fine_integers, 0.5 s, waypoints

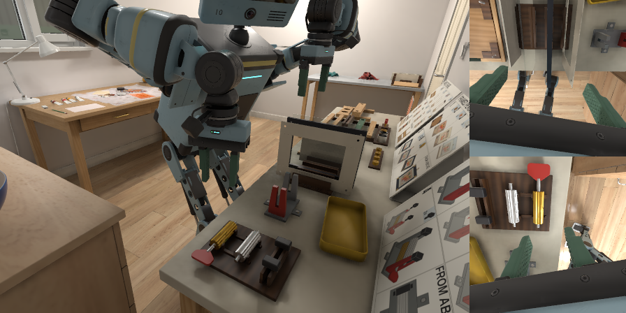R 464 -406 159, -1 0 -100, -88 -48 1, 48. L 432 1 288, 0 0 -100, 0 -100 0, 110. Base. Camera 806 -724 421, -62 66 -42, 72 69 3
46446,-40580,15899,26989,-15971,-120,4805,43247,51,28790,31413,31,22,11000,0,0,0

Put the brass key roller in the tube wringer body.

48606,-41350,5835,24417,-19643,-56,4805,43251,46,28783,31409,30,11,11000,-9,0,0
